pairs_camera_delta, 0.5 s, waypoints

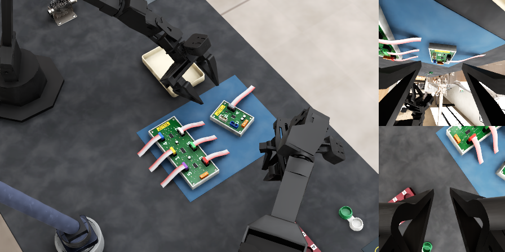R 169 100 1349, -33 54 78, -4 -83 55, 26. L 45 -84 1512, 62 72 31, 56 -68 47, 66. Camera 1293, -3 -54 -84

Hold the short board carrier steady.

R: position x=+4 y=+4 z=+8 rotation rx=-0.2 ry=-0.2 rz=+1.8 | L: position x=+2 y=+10 z=+10 rotation rx=+2.8 ry=+0.9 rz=-0.6
